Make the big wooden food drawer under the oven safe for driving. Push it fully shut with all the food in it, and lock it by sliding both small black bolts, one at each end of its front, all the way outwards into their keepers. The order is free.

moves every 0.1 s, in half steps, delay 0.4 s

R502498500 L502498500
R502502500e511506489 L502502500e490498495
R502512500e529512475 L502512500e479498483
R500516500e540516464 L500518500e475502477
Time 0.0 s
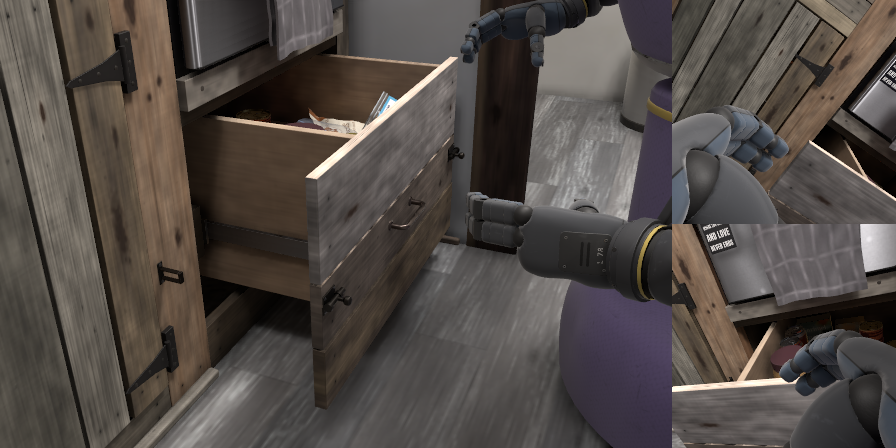C527 R558562505457556429414499552083t517489604i526592607m507592607e629496574 L545574402495524597600500505083t517511604i526408607m507408607e630528343

R500510500e544512460 L500510500e477498479
Re534506468 Le485492487
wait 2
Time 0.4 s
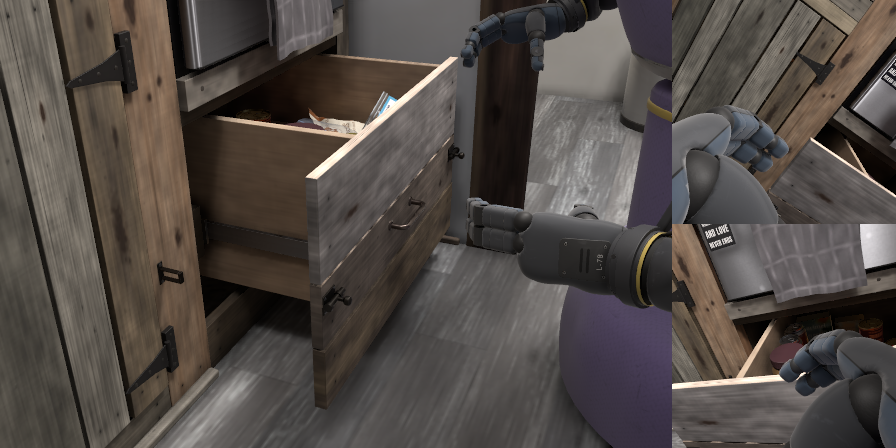C527 R558565505457556429414499552083t517489604i526592607m507592607e635498569 L545577402495524597600500505083t517511604i526408607m507408607e627528340

hold
hold
hold
hold
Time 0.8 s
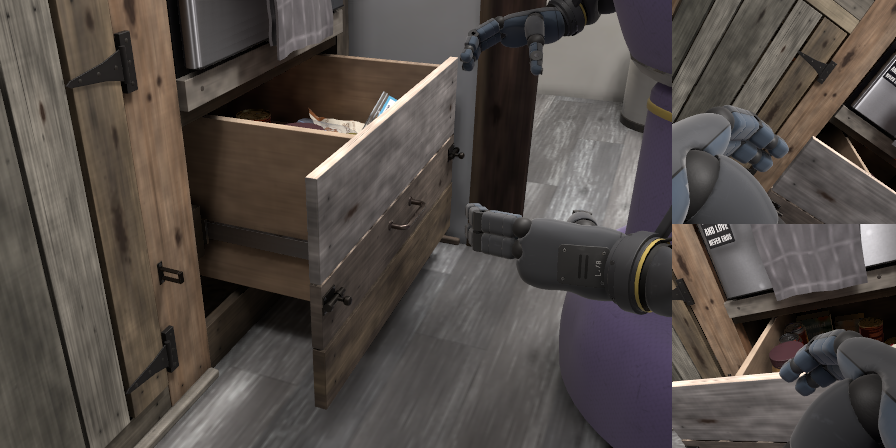C527 R558565505457556429414499552083t517489604i526592607m507592607e639498566 L545577402495524597600500505083t517511604i526408607m507408607e626527338

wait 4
Rt509506502i500503499m500503499
Rt536528499i500511497m500511497
Rt551554486i500527488m500527488
Rt539573469i500528486m500528486
Rt502575460i500522486m500522486
Rt483552470i500511490m500511490
Ri500508491m500508491
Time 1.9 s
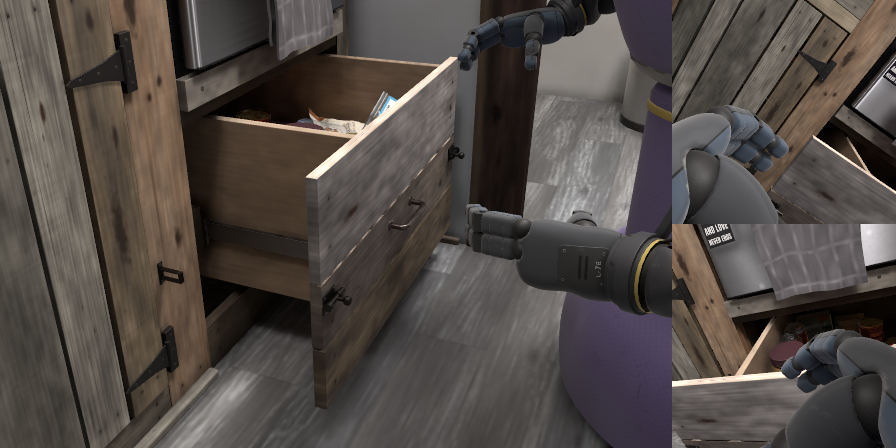C527 R558565505457556429414499552076t551512604i526604603m507604603e639498566 L545577402495524597600500505083t517511604i526408607m507408607e626527338

Rt490508495
Rt495503499
R502508502502498502500
R502524504508496506500i500500501m500500501
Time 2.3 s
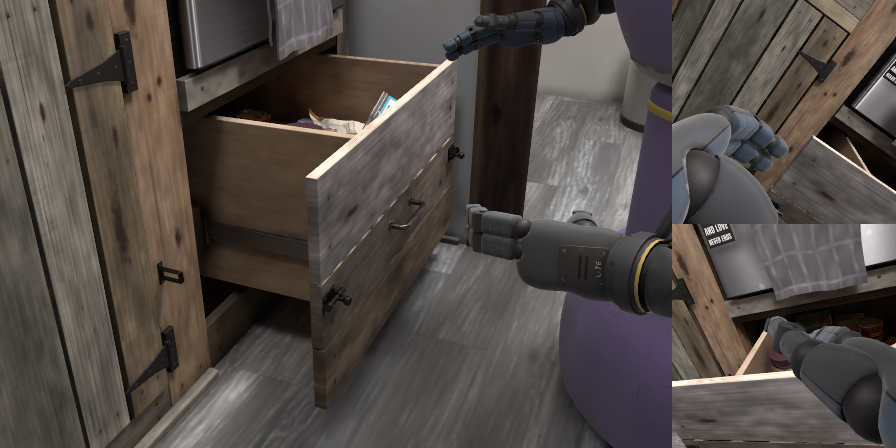C527 R558565505457556429414499552026t556585565i526626588m507626588e639498566 L545577402495524597600500505083t517511604i526408607m507408607e626527338

R500544506517494511500t500500499i500500501m500500501
R500562508525492513500i500501500m500501500
R501570510529490513500t500501499
R501572510533490512500
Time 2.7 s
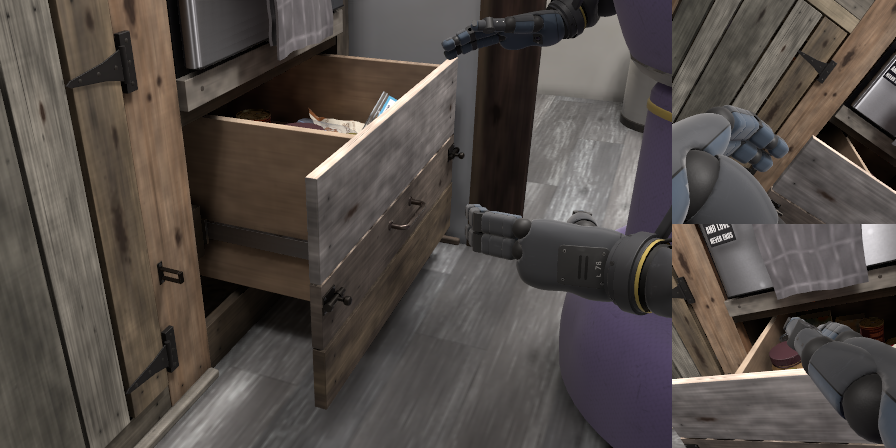C527 R558568505457557430414496550026t551588564i526629585m507629585e638500566 L545577402495524597600500505083t517511604i526408607m507408607e626527338

R499570510535492510500
R497568510534494508500i500500499m500500499
R497566512534494506500
R497564512534496504500
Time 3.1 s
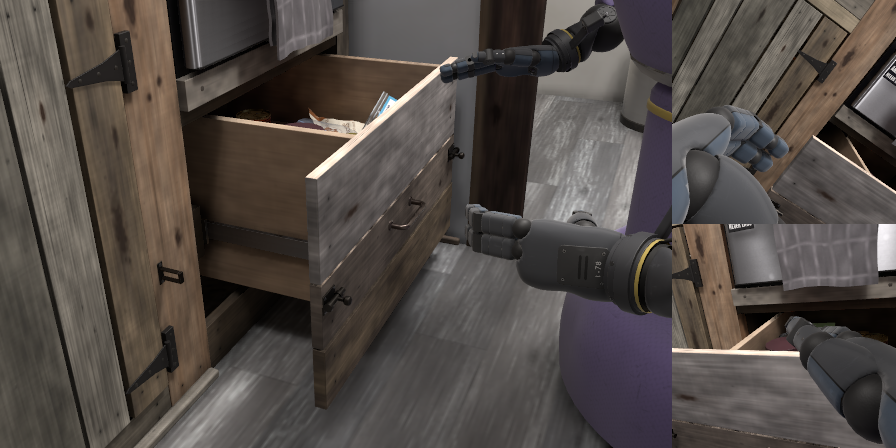C527 R557584508455567441412477541027t552588563i526630584m507630584e634510563 L545577402495524597600500505083t517511604i526408607m507408607e626527338

R499560510534500502500
R498556508534502500500
R500546506530502500500
R500532504522502501500
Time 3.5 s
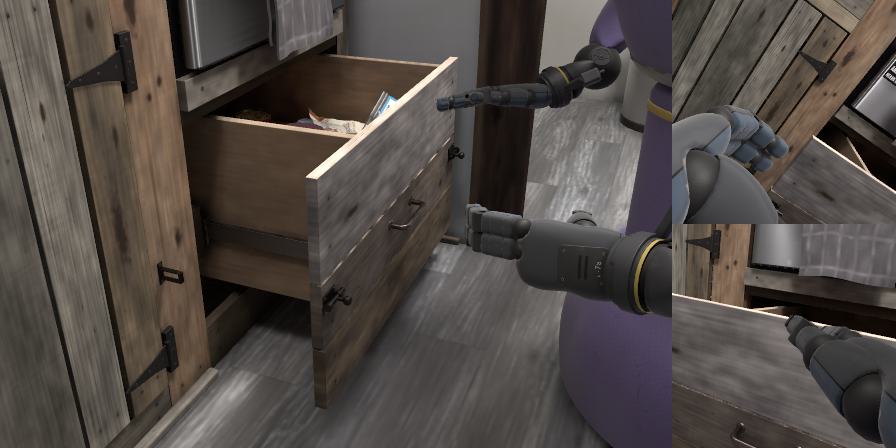C527 R556599510453578458412463530027t552588563i526630584m507630584e633519556 L545577402495524597600500505083t517511604i526408607m507408607e626527338

R500516504512502499500
hold
R500500502502500500500
hold
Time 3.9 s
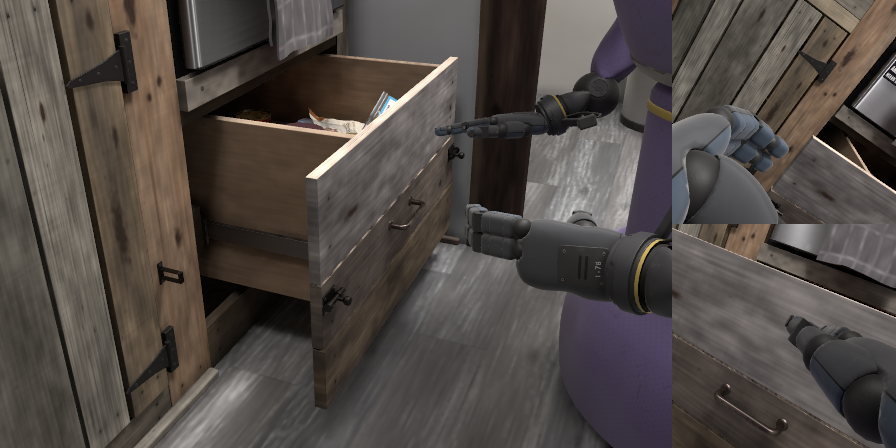C527 R556610512452585477413457522027t552588563i526631584m507631584e633526546 L545577402495524597600500505083t517511604i526408607m507408607e626527338

hold
hold
R502496500
hold
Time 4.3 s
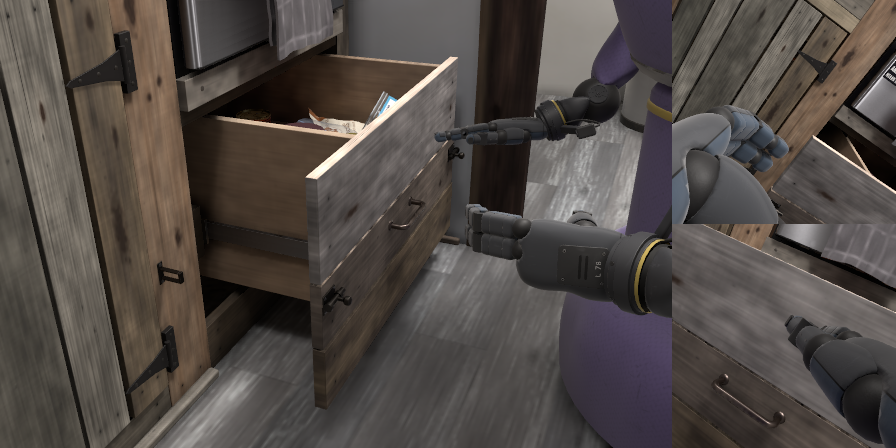C527 R556611513453586479412457522027t552588563i526631584m507631584e634526545 L545577402495524597600500505083t517511604i526408607m507408607e626527338

R502496500
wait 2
R498498500
R492500502506500502500e492506500
R482504505512502503500e486512497
R471506512518502505500e484518491
R461508516524502505500e483522483
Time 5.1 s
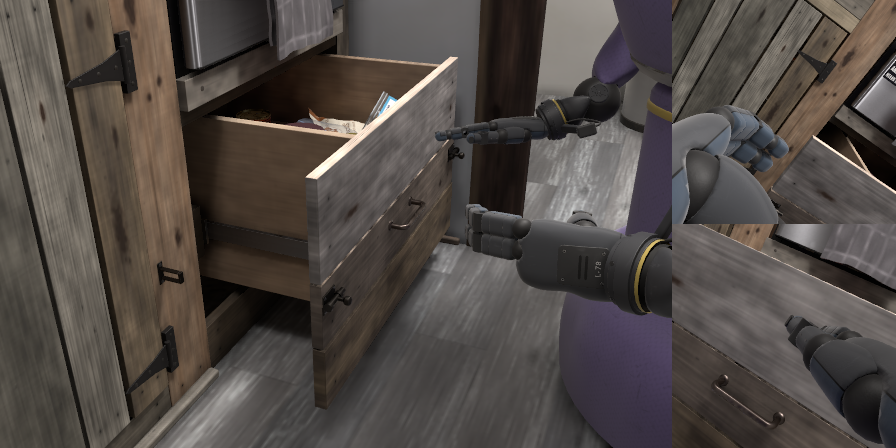C527 R556611513453586479412457522027t552588563i526631584m507631584e634526545 L545577402495524597600500505083t517511604i526408607m507408607e626527338

R457506520524502505500e479522487
R457502522518502503500e478518493
R451502527514502503500
R432500534512504503500
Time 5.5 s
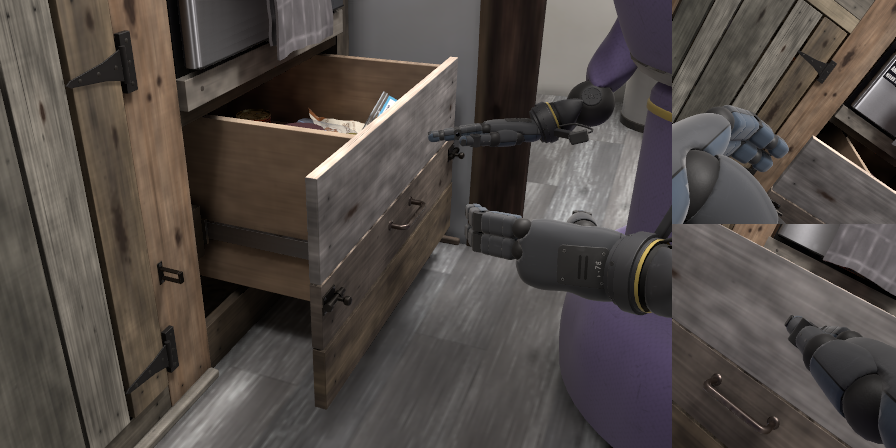C527 R551612515450586489414452517027t552588563i526631584m507631584e631529544 L545577402495524597600500505083t517511604i526408607m507408607e626527338

R422498536510506501500m500499500
R426498534506506500500m500501498
R433498529504504500500i500501499m500501499
R439500527504504500500
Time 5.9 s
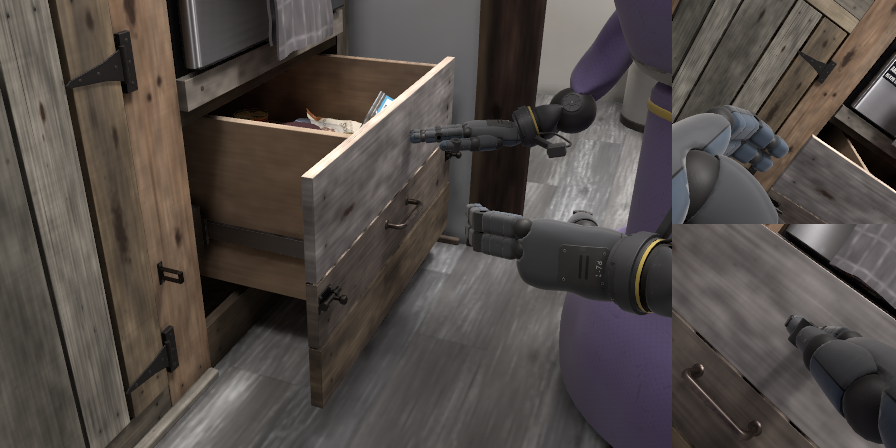C527 R543614519447585502416447511026t552588563i526630585m507630585e626533542 L545577402495524597600500505083t517511604i526408607m507408607e626527338

R441500525502506500500m500500499
R439498527502506500500m500499500
R437498529502504502500i500500499m500498501
R435498529500504502500m500499500
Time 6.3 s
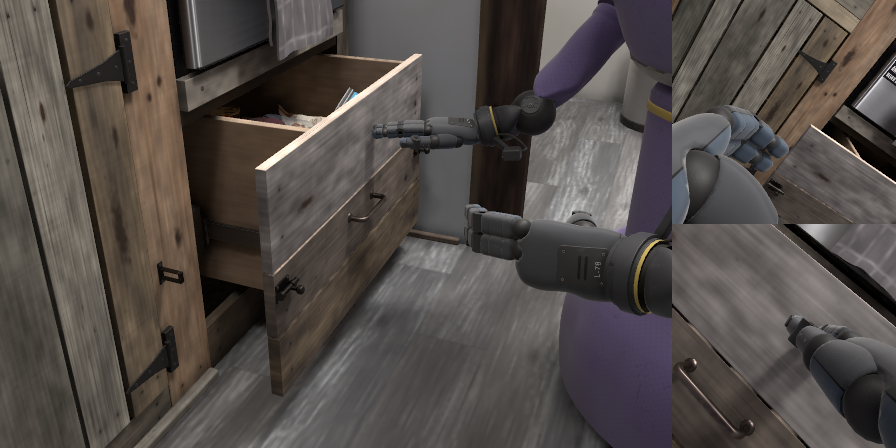C527 R527614526445583509417445511026t552588563i526630585m507630585e618538541 L545577402495524597600500505083t517511604i526408607m507408607e626527338

R435498529500506500500i500500499m500500499
R435498529
R437498529498504498500
R441498527498504498500m500499500
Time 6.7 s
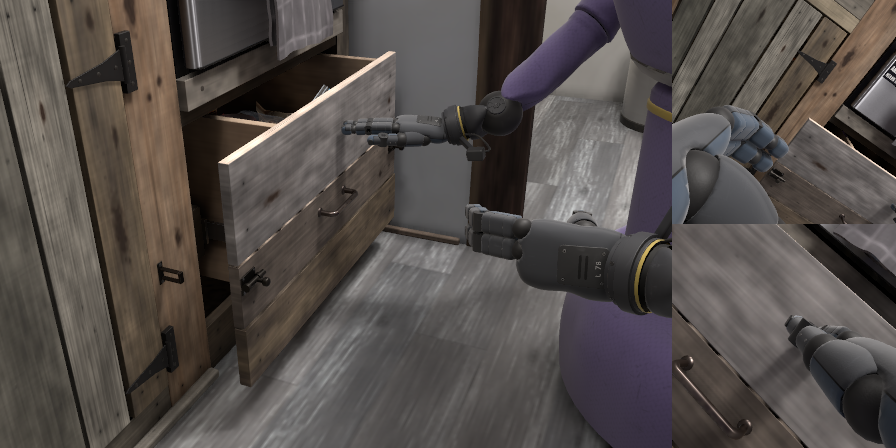C527 R515614531444582512419443512026t552588563i526630585m507630585e609541540 L545577402495524597600500505083t517511604i526408607m507408607e626527338

R451498523500504500500i500500501
R463498518498504500500m500499501
R475500511498504500500
R480498509m500499501
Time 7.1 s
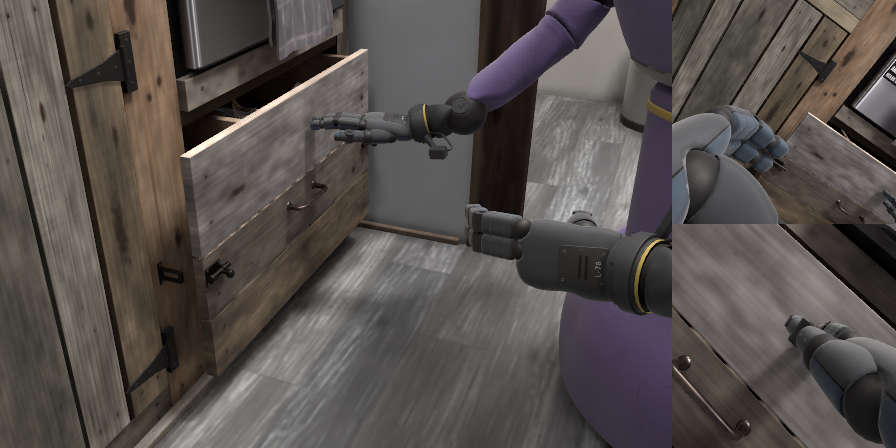C527 R502614537444582514420442514026t552588563i526630584m507630584e599543539 L545577402495524597600500505083t517511604i526408607m507408607e626527338

R484498507500502500500i500501500m500501500
R486498505
hold
hold
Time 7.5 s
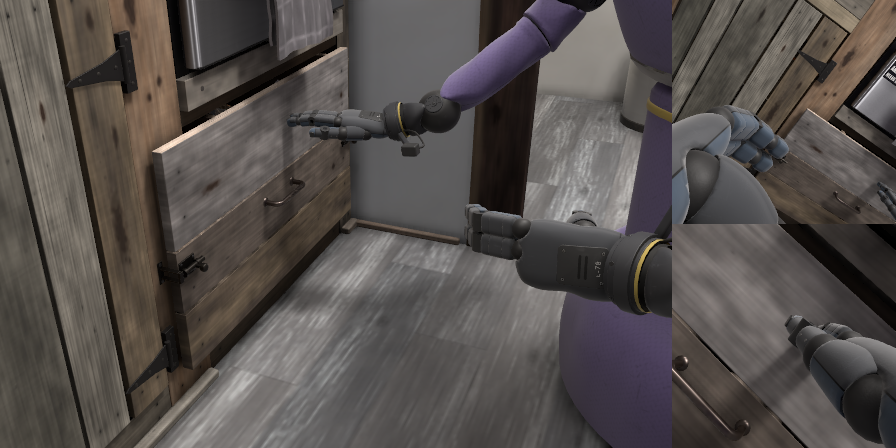C527 R494615540444581515420442517025t552588563i526629585m507629585e593544539 L545577402495524597600500505083t517511604i526408607m507408607e626527338

Ri500501499m500499501
hold
Rm500499501
R496498502498500498500i500500499m500499500
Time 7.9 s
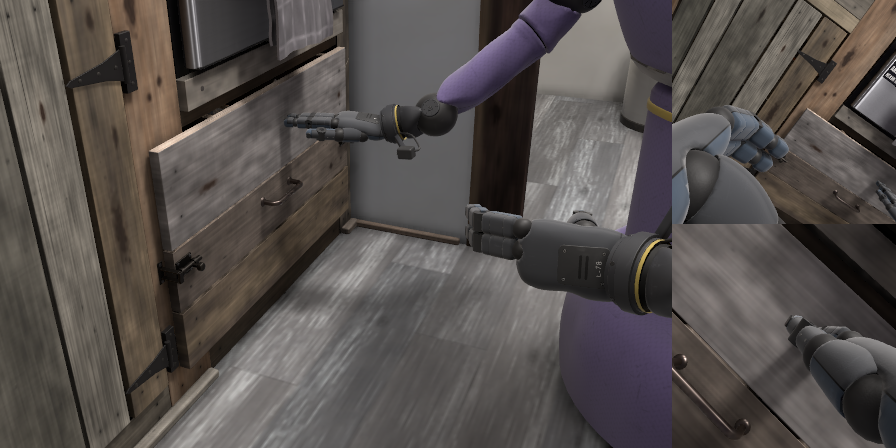C527 R494615540443580516421441517026t552588563i526630585m507630585e592544539 L545577402495524597600500505083t517511604i526408607m507408607e626527338

R508500500500500500500m500500499
R530510500502502500500i500501499m500501498
R554520505502502500500
R567528523504504500500m500501500e521494515
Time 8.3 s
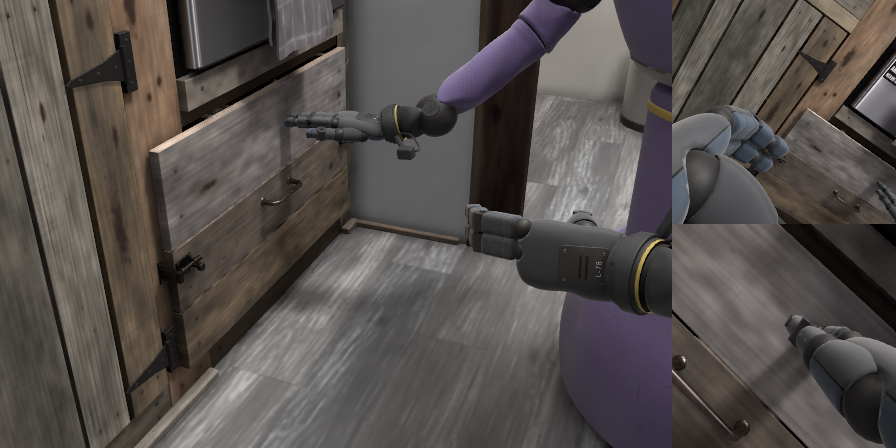C527 R493615540442580516422440517025t552588563i526629586m507629586e592544539 L545577402495524597600500505083t517511604i526408607m507408607e626527338

R572532538506504500500
R567534551506504496500
R553534561504504494500 L500496500
R544536570503504490500i500500499m500500499
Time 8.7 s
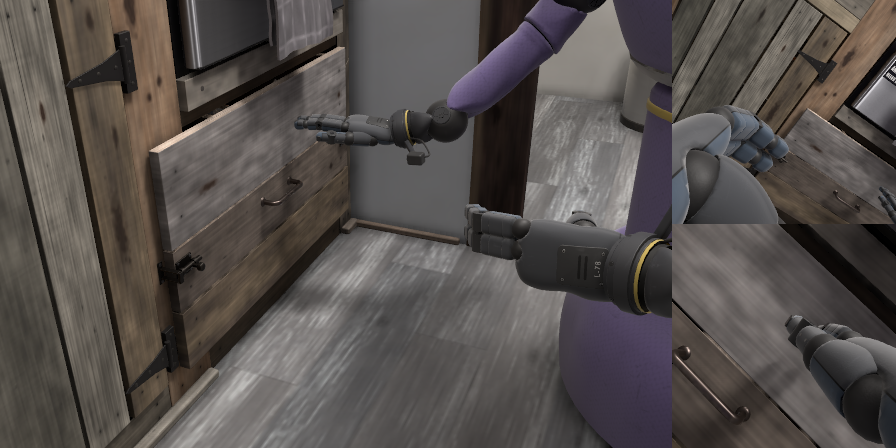C527 R501618541442579518423439517026t552588563i526630584m507630584e596544540 L545577402495524597600500505083t517511604i526408607m507408607e626527338

R536534574501506486500
R528532575499508484500
R519530567499506484500
R513522551499506486500
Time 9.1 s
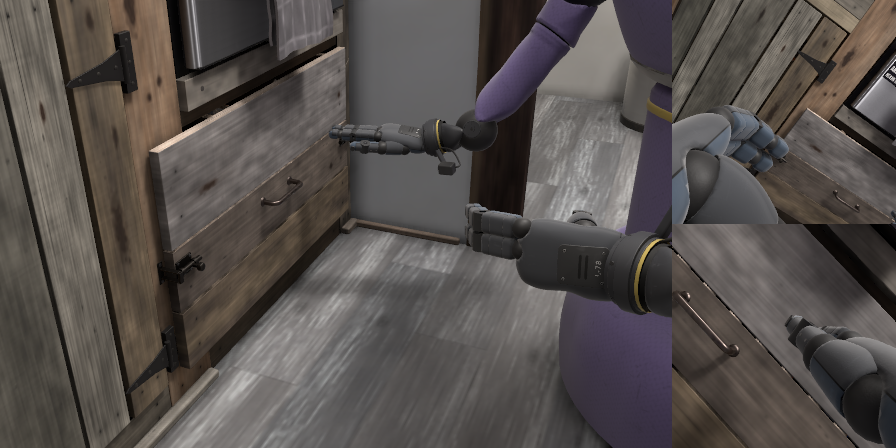C527 R515627553445581523421441518026t552588563i526630585m507630585e596542544 L545577402495524597600500505083t517511604i526408607m507408607e626527338

R508514536499504490500
R503506518500502494500
hold
hold
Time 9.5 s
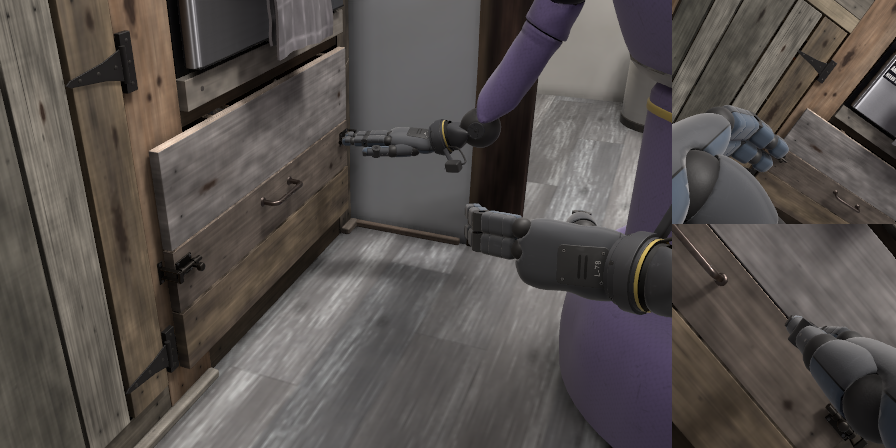C527 R521635569456586525416451522026t552588563i526630584m507630584e589542546 L545577402495524597600500505083t517511604i526408607m507408607e626527338

hold
hold
R504502508498498496500
R507508518498496492500
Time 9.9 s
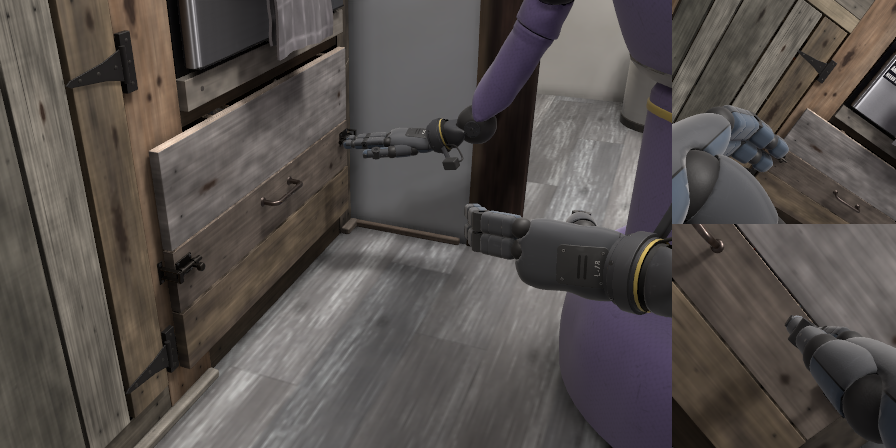C527 R521636572460588526414454523026t552588563i526630584m507630584e587541546 L545577402495524597600500505083t517511604i526408607m507408607e626527338

R508510530497494486500
R508510536495492482500
R510504540493494482500
R510498538493498484500
R512494531493502488500
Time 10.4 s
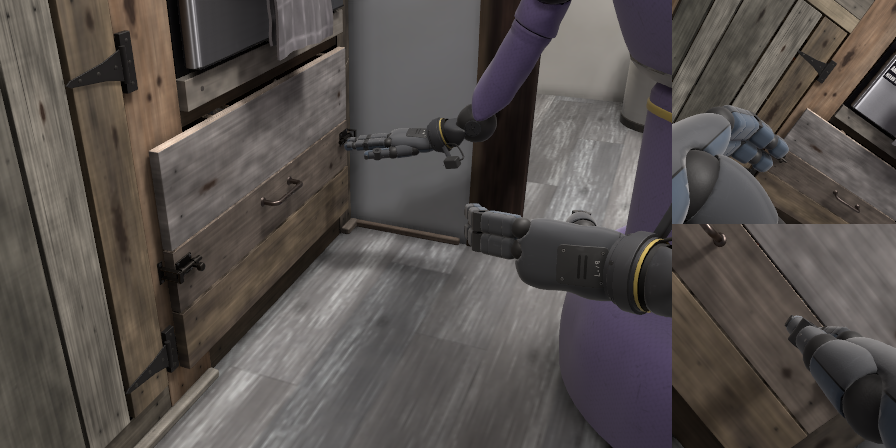C527 R522638575463590524412458522026t552588563i526630584m507630584e584541547 L545577402495524597600500505083t517511604i526408607m507408607e626527338

R509494524496504492500
R505494520496504496500
R503494518496506498500
R503494516498510500500
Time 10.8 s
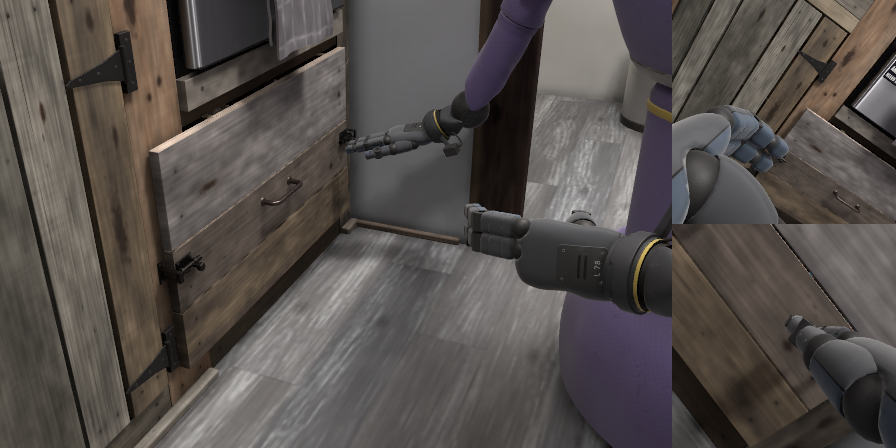C527 R525640583474595518407471521026t552588563i526630584m507630584e581538551 L545577402495524597600500505083t517511604i526408607m507408607e626527338

R505494514498512500500
R505496510498508500500
R505496510498506502500
R503494510498506502500m500499500
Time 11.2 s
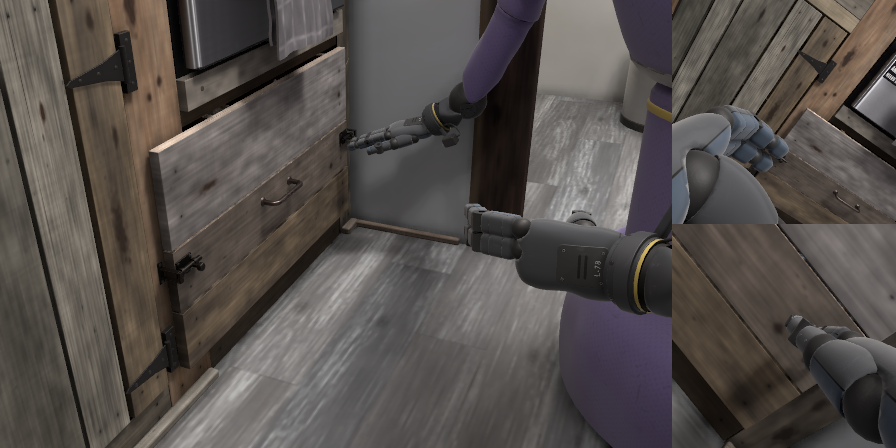C527 R526639587478596516407474525026t552588563i526630584m507630584e580538552 L545577402495524597600500505083t517511604i526408607m507408607e626527338

hold
R505494510 L502496500
hold
R504494508m500499500
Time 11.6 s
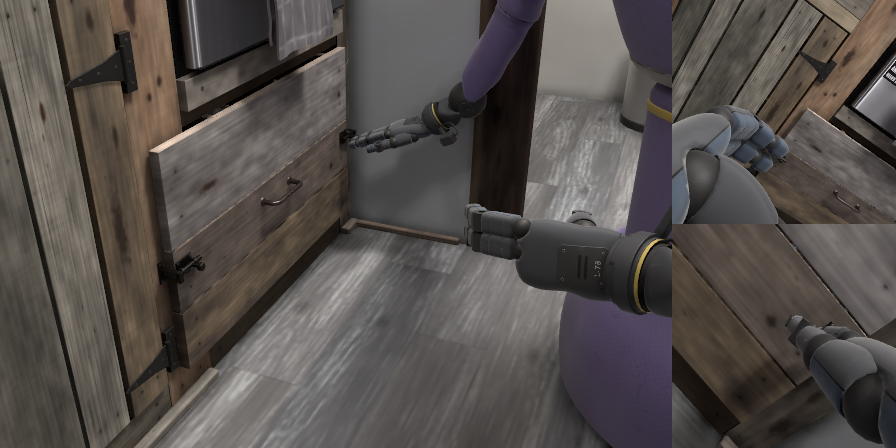C527 R526639587478596516408474528026t552588563i526630584m507630584e579538551 L545577402495524597600500505083t517511604i526408607m507408607e626527338

R506494504498504504500
R508492496496502506500
R511490481495498512500
R510488467495492520500
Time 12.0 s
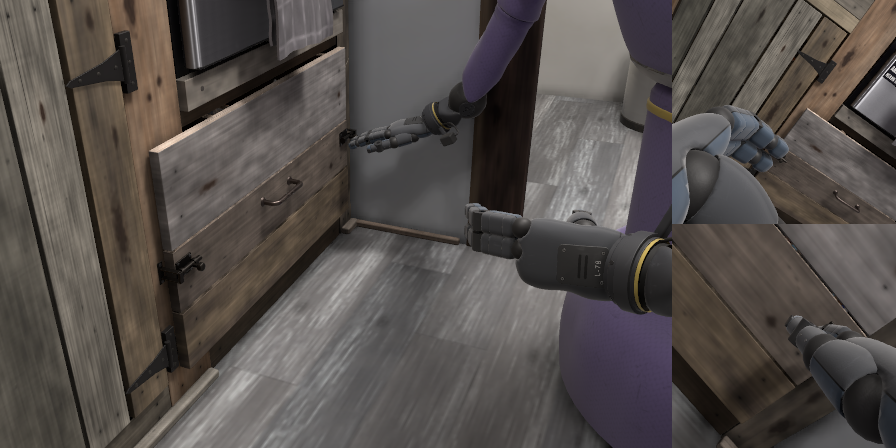C527 R526639587478596516407474528026t552588563i526630585m507630585e580538552 L545577402495524597600500505083t517511604i526408607m507408607e626527338

R503490446493488522500
R493490432491484520500m500499500 L500498500
R484494421489482517500m499500500
R476500413487484513500
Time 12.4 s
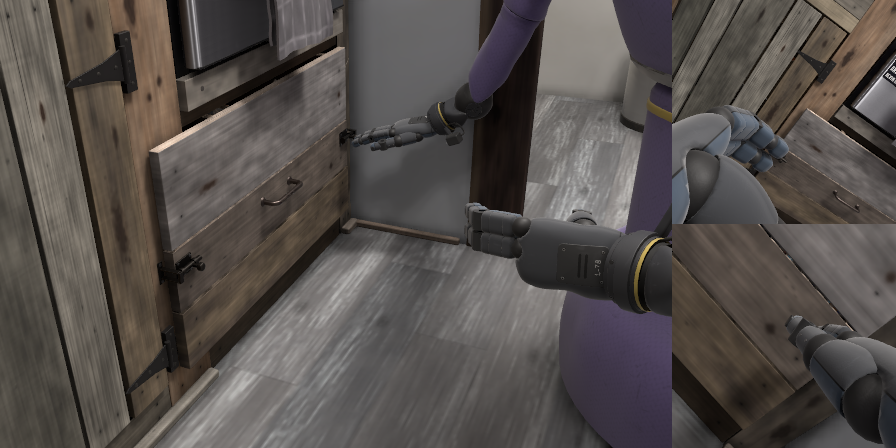C527 R528638584470594513409467525026t552588563i526630585m507630585e583538552 L545577402495524597600500505083t517511604i526408607m507408607e626527338

R469502405485486511500
R467500406485486511500
R467498404484486509500
R467498406484488507500 L502498500
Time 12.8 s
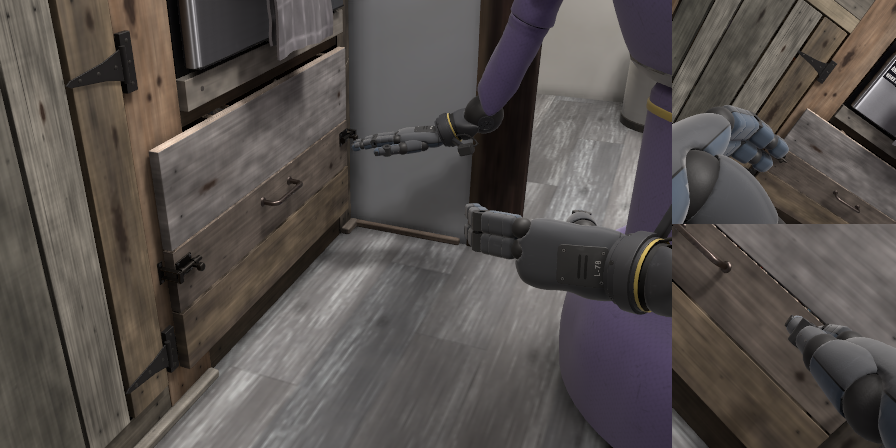C527 R524637566457590501411457517026t552588563i526630584m507630584e584540548 L545577402495524597600500505083t517511604i526408607m507408607e626527338

R465498404482490505500
R463494406482492503500
R463494406482494501500
R461492406480494499500
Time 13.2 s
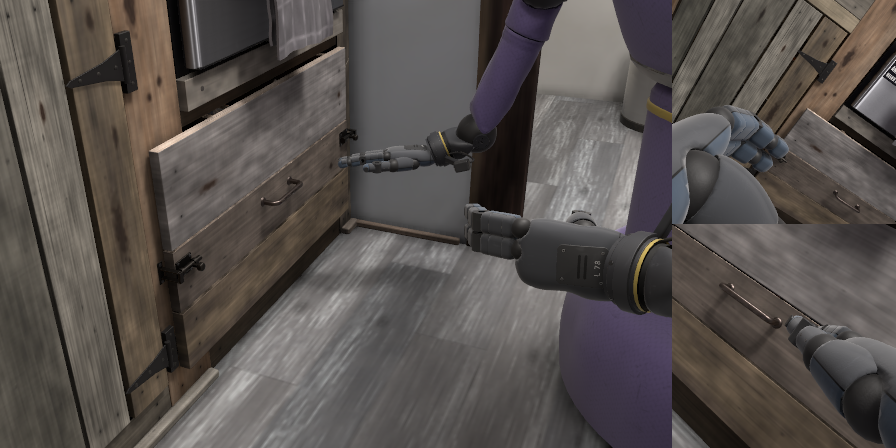C527 R516638545451586486413453514026t552588563i526630584m507630584e581543541 L545577402495524597600500505083t517511604i526408607m507408607e626527338

R459490408480494497500
R457490410480496495500
R457488408478498491500
R457484410477500489500
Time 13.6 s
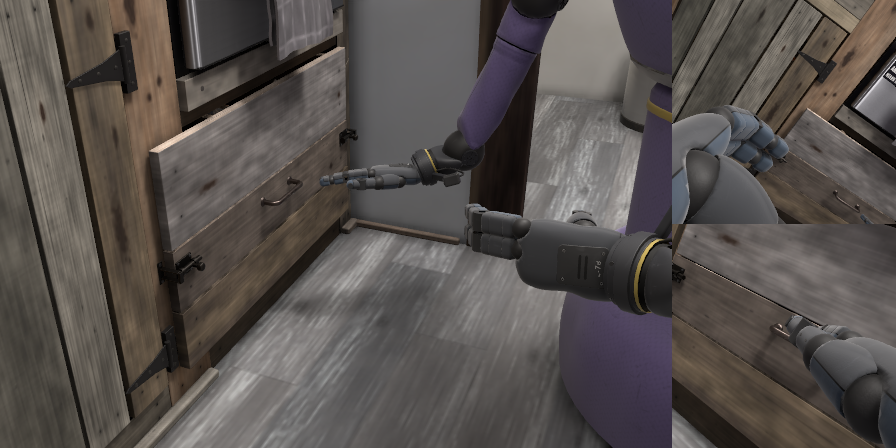C527 R507637523452583471412454516026t552588563i526630584m507630584e576545534 L545577402495524597600500505083t517511604i526408607m507408607e626527338

R457482412477502487500
R456480414475502485500
R456478418475504483500e462492468
R458478426477506479500
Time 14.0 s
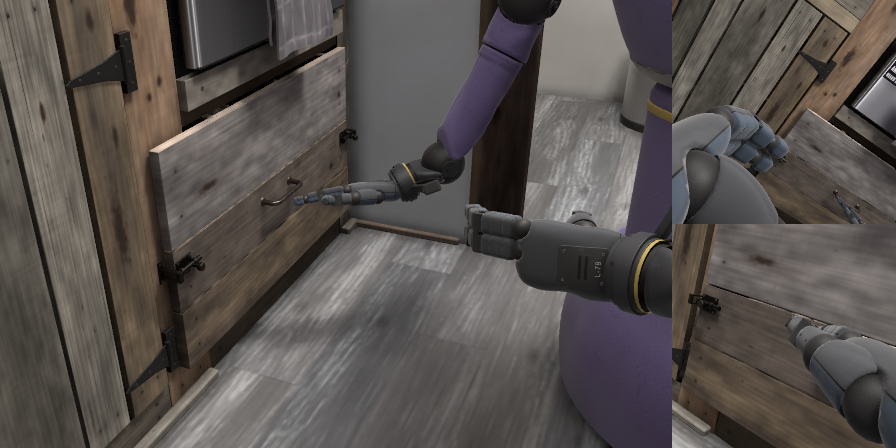C527 R498635502457579456410463521026t552588563i526630584m507630584e571545527 L545577402495524597600500505083t517511604i526408607m507408607e626527338

R462478432477508477500
R467480438477510477500
R474484455483508481500
R482486471489504487500
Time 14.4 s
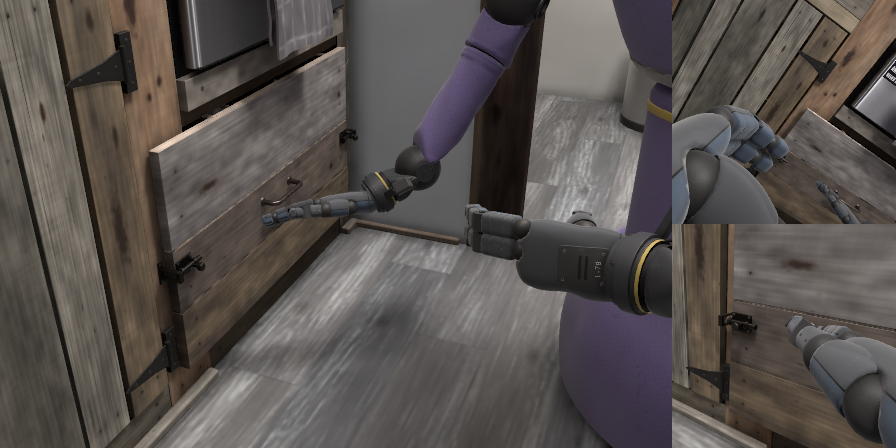C527 R488631484466575443407480529026t552588563i526630584m507630584e564544521 L545577402495524597600500505083t517511604i526408607m507408607e626527338

R491490486494502494500
hold
R502494500500500500500
hold
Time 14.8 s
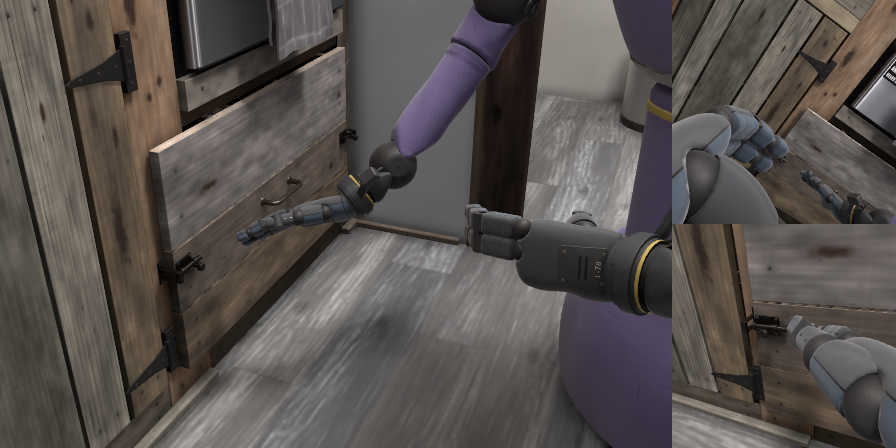C527 R482628473474571435407498536026t552588563i526630584m507630584e560543515 L545577402495524597600500505083t517511604i526408607m507408607e626527338

hold
R502496502
hold
R498494500502498498500
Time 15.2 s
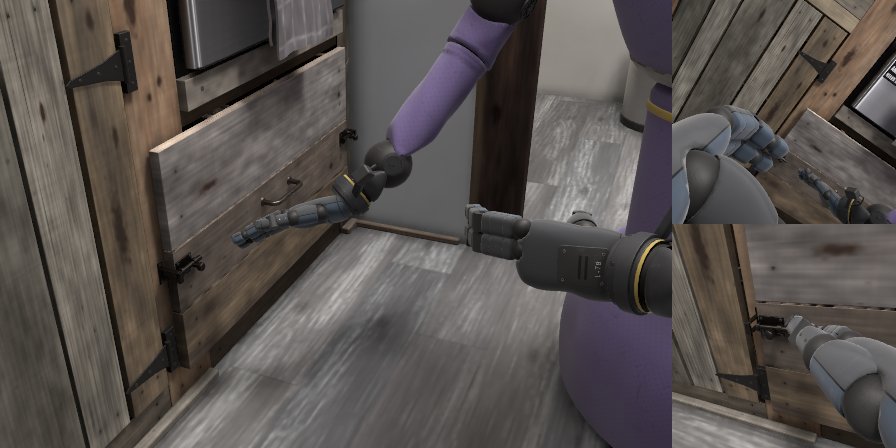C527 R482628472474571434407499536026t552588563i526630584m507630584e560543515 L545577402495524597600500505083t517511604i526408607m507408607e626527338

R496494496502496492500
R488496493503494486500
R480498491507492478500
R475494487511490473500
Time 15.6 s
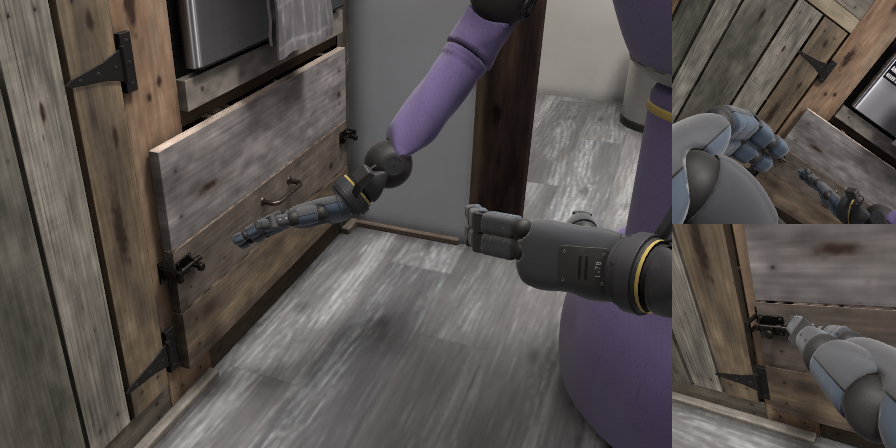C527 R482628472475571434407500536026t552588563i526630584m507630584e559543515 L545577402495524597600500505083t517511604i526408607m507408607e626527338

R477492483513488473500
R481490481515490475500
R483488481517492477500
R487486481515494481500
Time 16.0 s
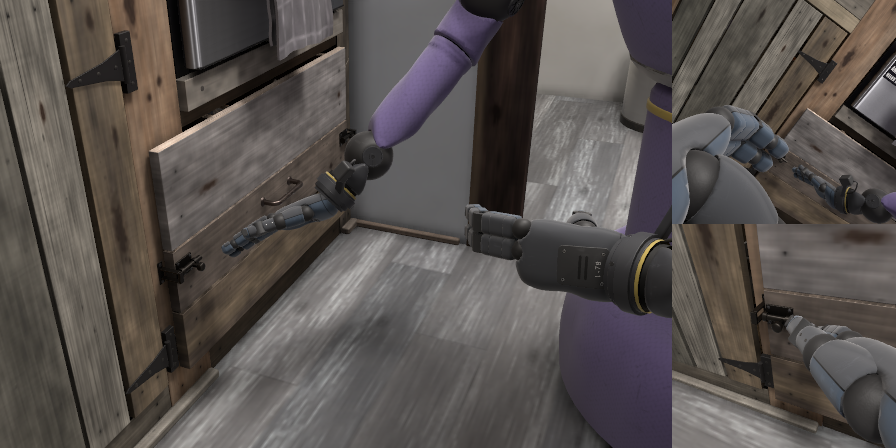C527 R478628470490577437406513530026t552588563i526630584m507630584e553540512 L545577402495524597600500505083t517511604i526408607m507408607e626527338

R487480483513496487500
R491480484510498492500
R493480486
R495482486502500500500i500501499
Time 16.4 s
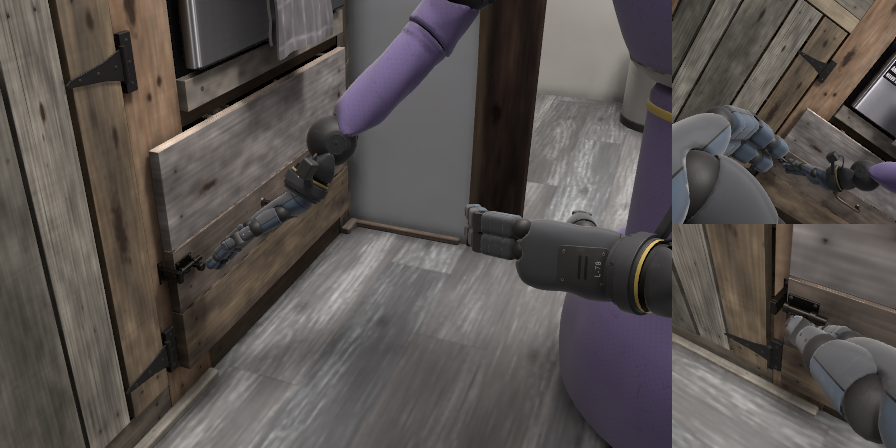C527 R474627466508584446407526526026t552588563i526630584m507630584e543533503 L545577402495524597600500505083t517511604i526408607m507408607e626527338

R499484486502500502500
R499484484
R501488490i500501498e504502498
R502488492498498504500
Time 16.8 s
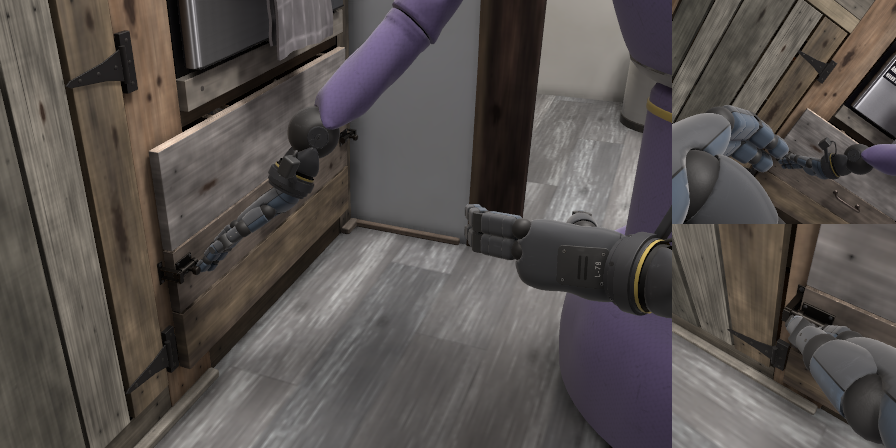C527 R472625463512586450408529527026t552588563i526630585m507630585e538528497 L545577402495524597600500505083t517511604i526408607m507408607e626527338

hold
hold
R504490494496496504500e500500498
R506494496494496506500e511514513
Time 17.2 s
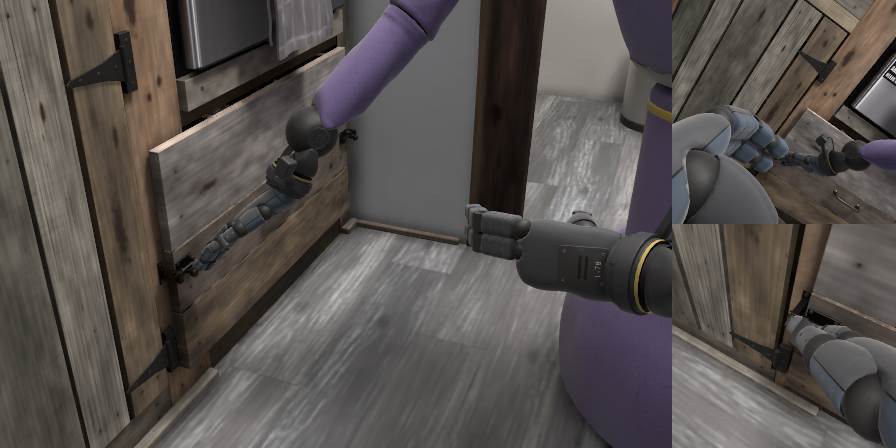C527 R472625461511586450408528529026t552588563i526630584m507630584e538528495 L545577402495524597600500505083t517511604i526408607m507408607e626527338

R510492497492496506500
R522488499492496508500
R528486501492498508500i500499500
R532488506492498506500
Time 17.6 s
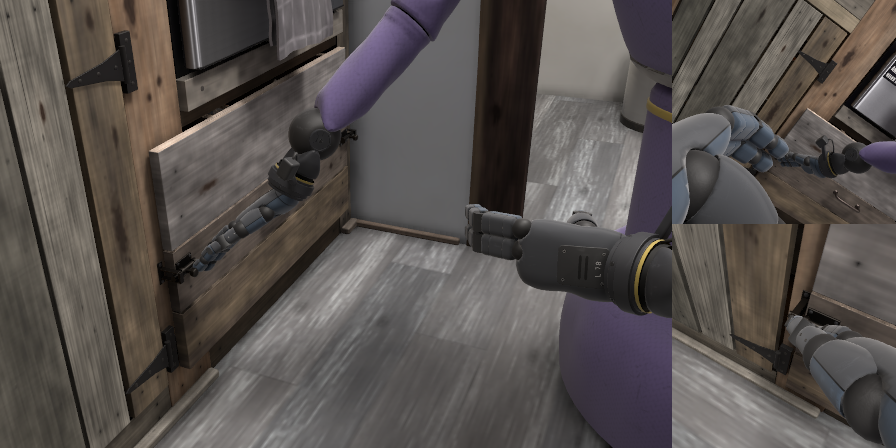C527 R472625461509585449408527529027t552588563i526631584m507631584e539528495 L545577402495524597600500505083t517511604i526408607m507408607e626527338

R538484508490498508500i500499501e547526554
R551480509489498513500
R566478505493492516500
R578478500497486520500
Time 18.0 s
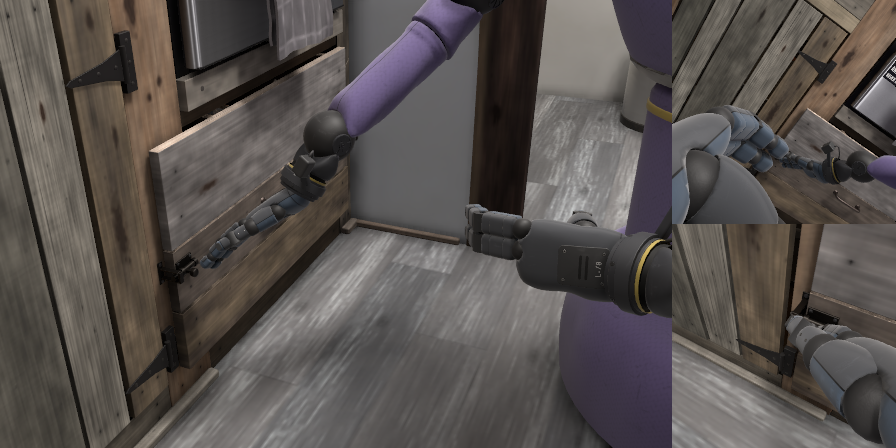C527 R476624461504583444406523527026t552588563i526630584m507630584e550539509 L545577402495524597600500505083t517511604i526408607m507408607e626527338

R586480496501482520500
R590482493503480518500
R590484493503482514500
R588486496503486512500
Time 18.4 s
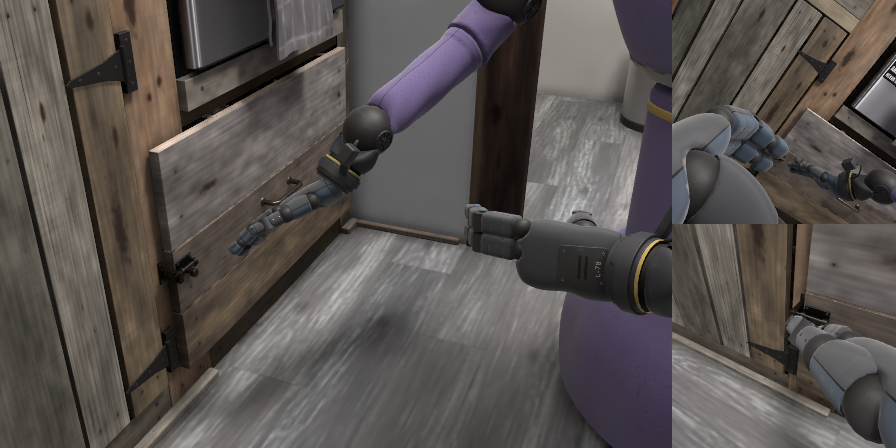C527 R489619463497581441403512521026t552588563i526630585m507630585e568545521 L545577402495524597600500505083t517511604i526408607m507408607e626527338

R588484496501488510500
R586482496498488508500
R568484497498490506500
R544488498
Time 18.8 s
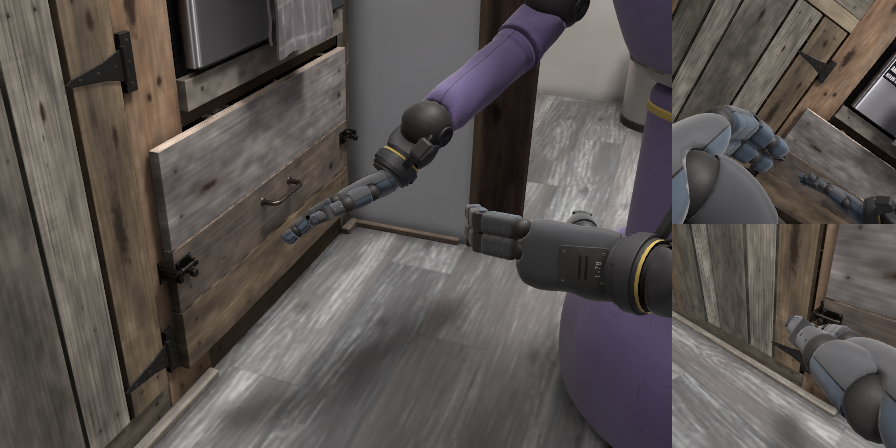C527 R508616463495582443400500509026t552588563i526630585m507630585e586547528 L545577402495524597600500505083t517511604i526408607m507408607e626527338

R522494499
hold
R502498500500498500500
hold
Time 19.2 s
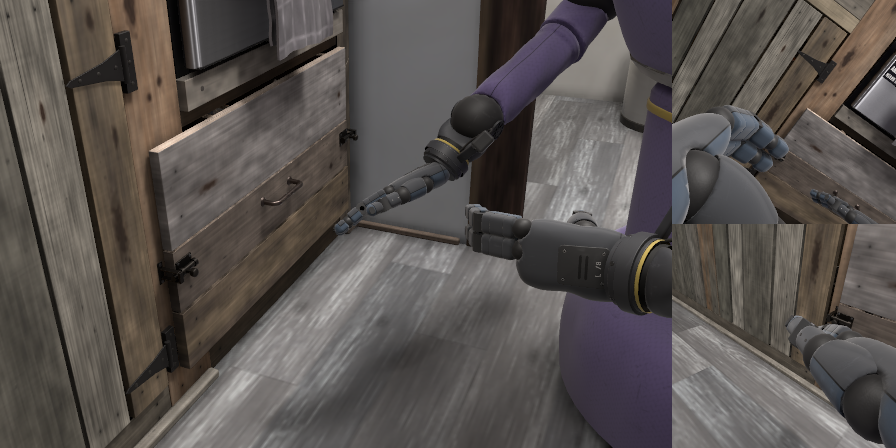C527 R523614462495582442400496502026t552588563i526630585m507630585e599546531 L545577402495524597600500505083t517511604i526408607m507408607e626527338

hold
hold
hold
hold
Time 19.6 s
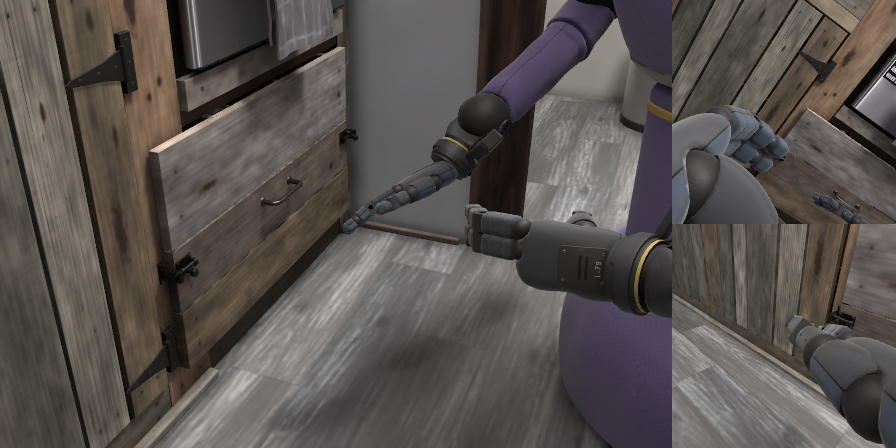C527 R524613462496582442400496502026t552588563i526630585m507630585e600546531 L545577402495524597600500505083t517511604i526408607m507408607e626527338

hold
hold
hold
hold
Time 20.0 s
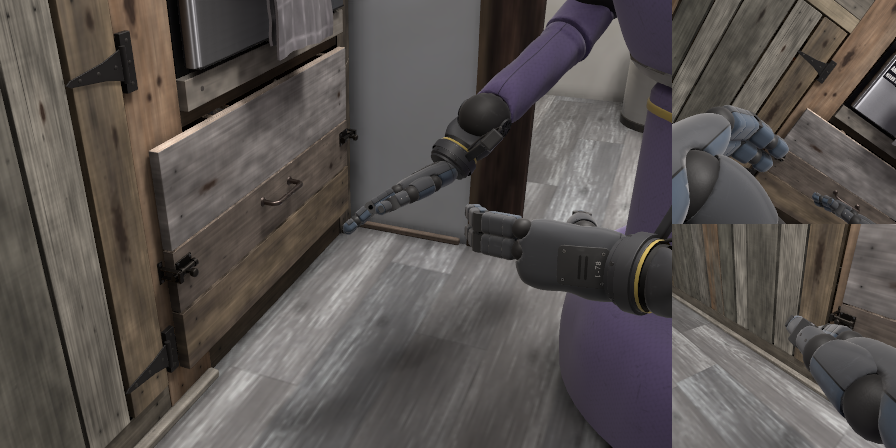C527 R524613462496582442400496502026t552588563i526630585m507630585e600546531 L545577402495524597600500505083t517511604i526408607m507408607e626527338

hold
hold
hold
hold
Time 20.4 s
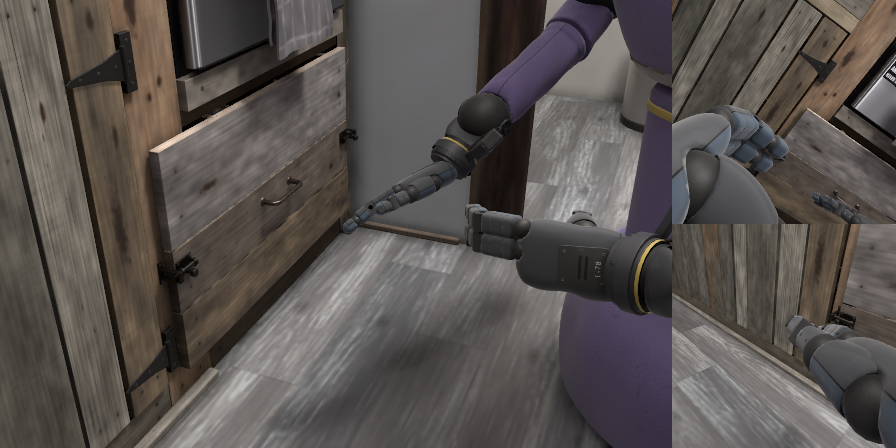C527 R524613462496582442400496502026t552588563i526630585m507630585e600546531 L545577402495524597600500505083t517511604i526408607m507408607e626527338

done
